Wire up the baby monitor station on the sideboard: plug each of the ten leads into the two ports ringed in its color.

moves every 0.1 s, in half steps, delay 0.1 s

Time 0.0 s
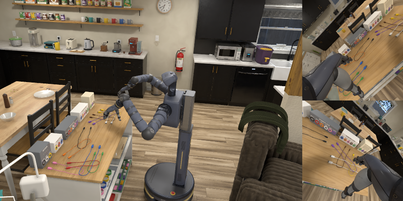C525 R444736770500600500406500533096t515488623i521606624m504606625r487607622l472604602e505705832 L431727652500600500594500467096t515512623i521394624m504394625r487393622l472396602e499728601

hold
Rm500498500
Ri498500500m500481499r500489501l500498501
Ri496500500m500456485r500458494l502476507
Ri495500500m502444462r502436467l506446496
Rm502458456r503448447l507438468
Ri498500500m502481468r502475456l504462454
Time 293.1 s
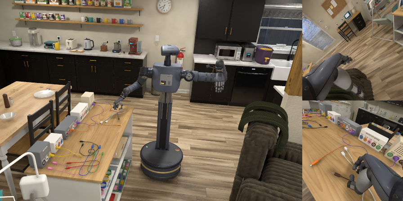C525 R425782793508593465403500478007t517531606i518563608m506543574r490540566l478539560e481740888 L648684717500600500515500599096t515512623i521394624m504394625r487393622l472396602e686686793

R503542479
R503548476
R504544481e498518482
R504532488e492508491
R501518494e496504493
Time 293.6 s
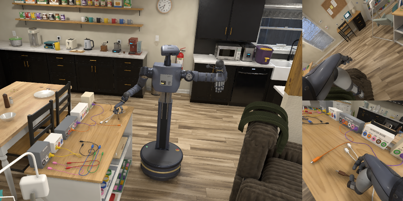C525 R426793788508593465403500478007t517531606i518563608m506543574r490540566l478539560e482745884 L649685717500600500515500599096t515512623i521394624m504394625r487393622l472396602e686686793

R501508497e501504497
Re502502499
hold
hold
hold
hold
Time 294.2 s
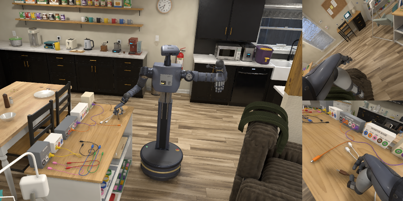C525 R427794787508593465403500478007t517531606i518563608m506543574r490540566l478539560e482746883 L648684717500600500515500599096t515512623i521394624m504394625r487393622l472396602e686686793

hold
R501510497
R501520494
R503528493e492502496
R502532492e482498498
R502528492e487500494
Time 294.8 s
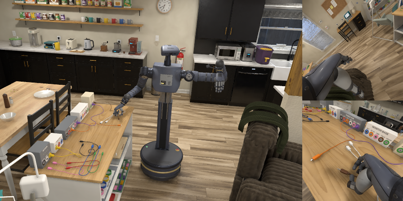C525 R427798786508593465403500478007t517531606i518563608m506543574r490540566l478539560e482747882 L649685717500600500515500599096t515512623i521394624m504394625r487393622l472396602e686686793

R500522493e497506492
R501514494e502506492
R501510497e502506496
R502504499e501504497
R500502500e502502499
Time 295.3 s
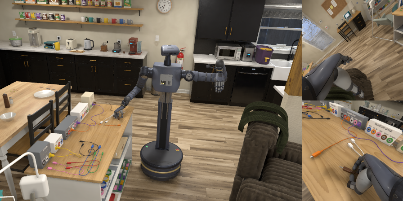C525 R427803785508593465403500478007t517531606i518563608m506543574r490540566l478539560e480748881 L648685717500600500515500599096t515512623i521394624m504394625r487393622l472396602e686686793

R500502500t500499500e502500499
hold
Rt500503500i500496500
Rt500504500i500495500
Ri501495500
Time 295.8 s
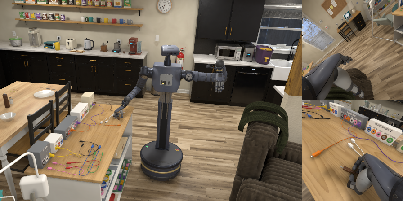C525 R427803784508593465403500478006t517532606i518562608m506543574r490540566l478539560e480748880 L649685717500600500515500599096t515512623i521394624m504394625r487393622l472396602e686686793

Rt500503500i501495500
Ri501495500
Ri500495500
Rt500502500i500495500
Rt500498500i500499500
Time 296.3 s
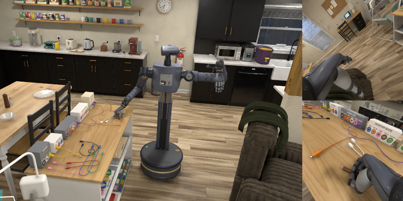C525 R427804784508593465403500478000t518536606i519555608m506543574r490540566l478539560e480748880 L649685717500600500515500599096t515512623i521394624m504394625r487393622l472396602e686686793

Rt500502499i500497498m500500499r500500499l501500499
Rt500504498i501496497m500500497r500500497l501500497
Ri501496498
R500498500m500500497r500500497
R500494500t500502499i500498499m500500497r500500497l500500498
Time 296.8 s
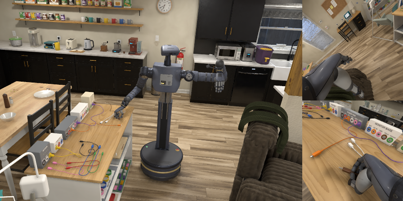C525 R427804785508593465403500478000t518536606i519553607m506543571r490540563l479539557e480748880 L649685717500600500515500599096t515512623i521394624m504394625r487393622l472396602e686686793

R500490500m500500497l500500498
R498488501r500501498l500501498
R498482501
R500476500t500502500
R500472500
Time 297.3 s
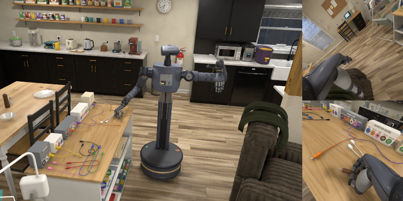C525 R427800785508593465403500478000t517536606i519554608m506543568r490541560l479540555e480747881 L648684717500600500515500599096t515512623i521394624m504394625r487393622l472396602e686686793

R500472500
R499476498
R499480498
R500488500
hold
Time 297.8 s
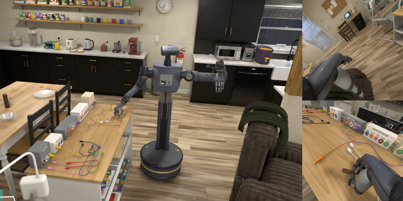C525 R427794784508593465403500478000t517536606i519554608m506543568r490541560l479540555e478746882 L648684717500600500515500599096t515512623i521394624m504394625r487393622l472396602e686686793

hold
R500500500
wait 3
R497494502500502500500
R493488504500504500500
R488480510500506500500e493492507
R481476515500510500500e494492506
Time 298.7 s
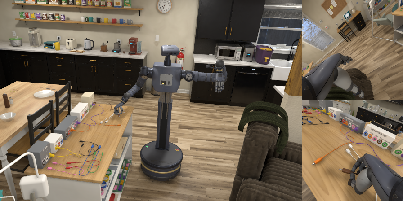C525 R426792785507593465402500480000t517536606i519554608m506543568r490541560l479540555e478746882 L648684717500600500515500599096t515512623i521394624m504394625r487393622l472396602e686686793

R476474521498518501500e506500501
R472478523497528499500
R468484528497538499500e519520485
R465492528498544501500e519524478
R464498529498548501500e524532467
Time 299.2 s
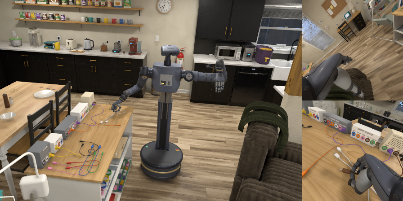C525 R419786791498593463400500504000t517536606i519554608m506543568r490541560l479540555e480747882 L649684717500600500515500599096t515512623i521394624m504394625r487393622l472396602e686686793

R462500530496550501500e527538458
R462500530496550501500e522540454
R460500531498550501500e515538450
R460500534498550501500e508536447
R457502533498550501500t501503499i501497499e501532447
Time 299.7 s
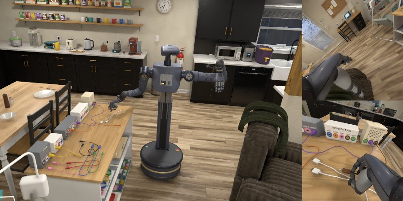C525 R408786799481591464412500547000t517536606i519554608m506543568r490541560l479540555e486756871 L649684717500600500515500599096t515512623i521394624m504394625r487393622l472396602e686686793

R455502534498552504500t501502499m500501499l500500499e494530444
R455500534498552504500t501503499e486526442
R455500534499550503500
R454500535499550503500t500502499i500497499l501500500
R454500535499550503500m500500501
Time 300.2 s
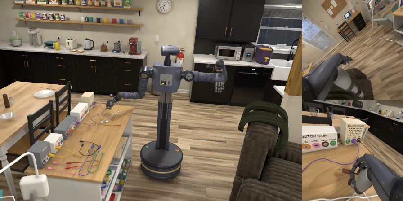C525 R395786809464590475443500582000t518536606i520553608m506544567r490541560l478540554e484764856 L648685717500600500515500599096t515512623i521394624m504394625r487393622l472396602e686686793

R454500535499552503500e463512443
R454500533499552503500e456506445
R454502533499550503500e453502447
R454500535501550504500
R455500534501548504500
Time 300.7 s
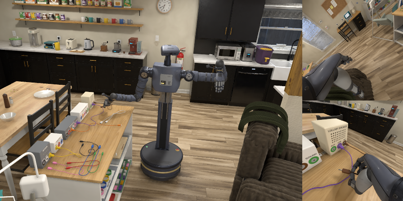C525 R383787819455589494486500599000t517536606i519553608m506544568r490541560l479540554e474766841 L648685717500600500515500599096t515512623i521394624m504394625r487393622l472396602e686686793

R459500529499544503500
R466500525499538503500
R476500518499528503500
R484500513501516502500
R492500506500508500500e492498484
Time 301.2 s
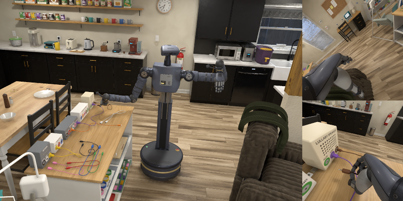C525 R374787826453588509520501598000t517536606i519553608m506544568r490541560l479540554e463764829 L648684717500600500515500599096t515512623i521394624m504394625r487393622l472396602e686686793

R498500501500502500500
hold
hold
B501500500
B509500500
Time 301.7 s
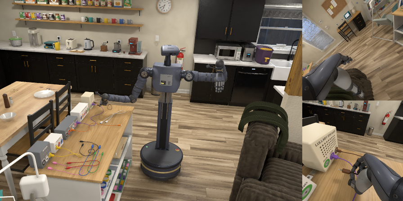C525 R373787826453588510522500598000t517536606i519553608m506544568r490541560l479540554e462764827 L648684717500600500515500599096t515512623i521394624m504394625r487393622l472396602e686686793

B524500500
B540500500
B550500499
B552500499
B547500499
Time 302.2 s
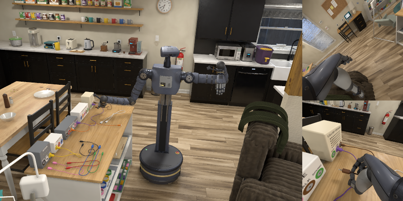C525 R371787809453588510522500598000t517536606i519553608m506544568r490541560l479540554e460764813 L646685699500600500515500599096t515512623i521394624m504394625r487393622l472396602e684686779

B536500500
B519500500
hold
hold
hold
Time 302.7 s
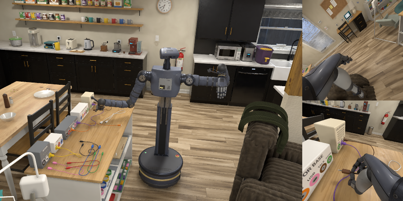C525 R369787797453588511522500597000t517536606i519553608m506544568r490541560l479540554e457764798 L644685686500600500515500599096t515512623i521394624m504394625r487393622l472396602e681686763

hold
hold
R492508498501502502500
R483516504
R474524508501504502500
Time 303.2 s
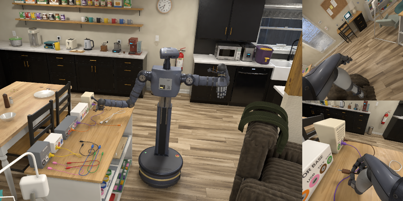C525 R368788797452587511523500597000t517536606i519553608m506544568r490541560l479540554e457764798 L644685687500600500515500599096t515512623i521394624m504394625r487393622l472396602e681686763

R466530506502506503500
R462530504502506503500
R466524503502506503500
R469514504t500504498
R473506506t500503499
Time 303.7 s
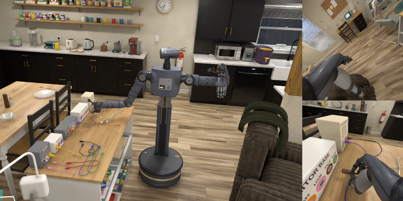C525 R359795798451586515528499596000t517536606i519553608m506544568r490541560l479540554e451761795 L644685687500600500515500599096t515512623i521394624m504394625r487393622l472396602e681686763

R477500505
R485498503
R491498501l500500501
R497500499
hold
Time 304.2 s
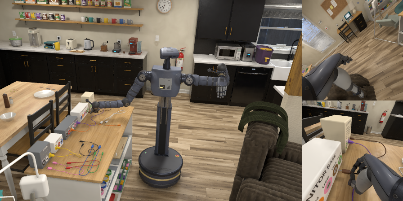C525 R354795799451586515528499596000t517536607i519553608m506544568r490541560l479540554e447759793 L644684687500600500515500599096t515512623i521394624m504394625r487393622l472396602e681686763

R500500500
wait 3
R497498499499502498500
R494498499498502497500
R492498498498502497500
R491500501
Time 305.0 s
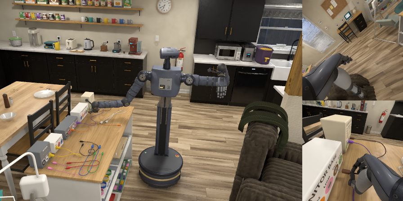C525 R354795799452587515528500596000t517536607i519553608m506544568r490541560l478540555e446758793 L644684687500600500515500599096t515512623i521394624m504394625r487393622l472396602e681686763

R492500503
R494500502
R493498500
R493498500
hold
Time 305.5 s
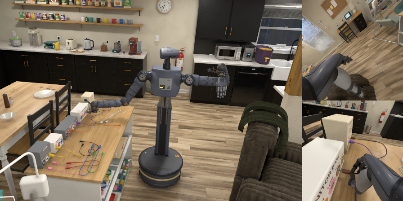C525 R352795799453587514529500596000t517536607i519553608m506544568r490541560l478540555e443756792 L644684687500600500515500599096t515512623i521394624m504394625r487393622l472396602e681686763

R496500501
hold
R498500501
R498500501t502504498i501496497
R493500500t502507497i501493496m500500498r500501499l500500499
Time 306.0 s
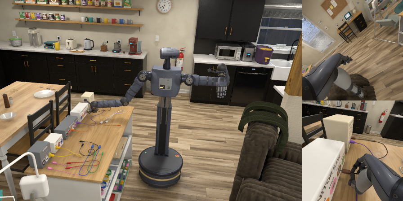C525 R351795799453587514529500596000t517536606i519553608m506544568r490541560l478540555e443756792 L644685687500600500515500599096t515512623i521394624m504394625r487393622l472396602e681686763

R486500500t502509496i502492495m500500497r500501498l500501498
R481498500t502510496i502491495r500501497
R482500502t502510495m500500497l500501498
R477496498r500501498l500501498
R474498500m500501498
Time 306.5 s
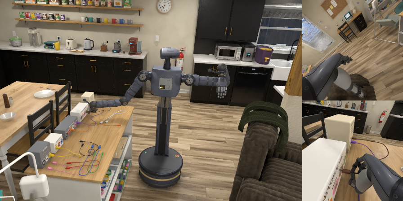C525 R349795799453587514529500596000t516537606i519553608m506544564r490542557l478541552e441755791 L644685687500600500515500599096t515512623i521394624m504394625r487393622l472396602e681686763

R475498502
R473496503
R472496502
R475496502
R485498503
